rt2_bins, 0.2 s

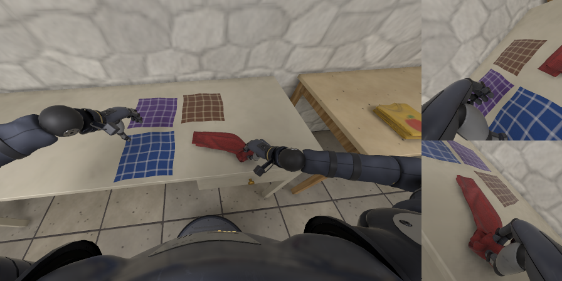R 415 -208 827, 13 5 -99, 91 39 14, 1, tips 17 46 121, 21 62 126, 4 61 125, -13 55 122, -27 57 109. L 496 262 972, 13 -5 -99, -93 34 -14, 69, tips 15 -4 124, 21 -89 125, 4 -89 125, -12 -89 122, -27 -90 109. Base. Head -5 55. Camera 122 -6 1394, 57 -5 -82, -9 -100 0

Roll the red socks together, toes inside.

0 130 128 131 119 148 129 255 128 129 128 128 128 128 128 127 128 128 128 127 128 128 128 128 128 128 128 128 128 70 128 128 128 128 128 128 128 128 128 128 128 128 128 128 128 128 128 128 128 128
